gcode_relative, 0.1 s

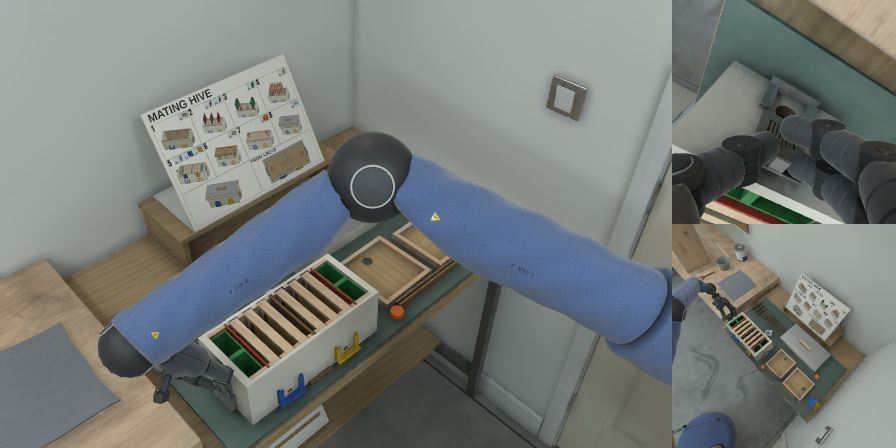R 664 -798 129, -41 -15 -90, 62 -77 -16, 3, tips 0 -15 176, 15 7 177, -15 13 179. Base. Camera 818 -18 1189, -36 -65 -66, -87 49 -1

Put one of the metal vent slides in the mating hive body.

G91 G1 X-0.6 Y-0.2 Z-3.6 A0.2 B-0.7 C0.0 S0.0
